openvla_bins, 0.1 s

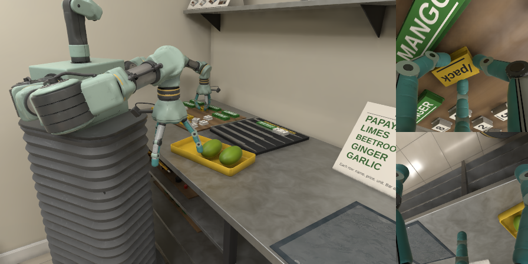R -77 50 805, 0 93 36, 42 -33 85, 142, tips 0 -82 147, 71 41 147, -71 41 147. L 37 -154 1780, 0 93 36, 30 35 -89, 36, tips 0 25 146, 24 -13 146, -23 -13 146. Base. Camera 523, 0 -93 -36

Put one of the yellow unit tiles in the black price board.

128 128 128 128 128 128 255 128 128 128 128 128 128 128 128 128 129 122 125 129 118 124 39 128 128 128 128 128 128 128 128 128 128 128 128
